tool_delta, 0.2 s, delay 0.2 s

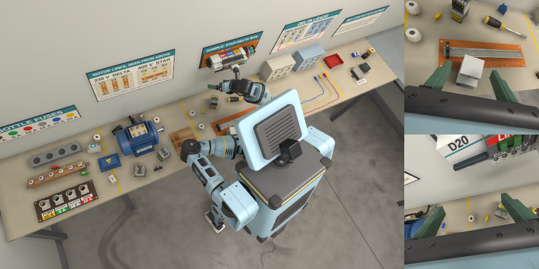R 268 1265 874, -55 67 49, 81 27 52, 110. L 407 1431 656, -8 69 72, 98 -9 19, 76. Base. Camera 1560, 13 91 40, 99 -14 0

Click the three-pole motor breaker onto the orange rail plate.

R500501500 L444503488502508512500 B500500500
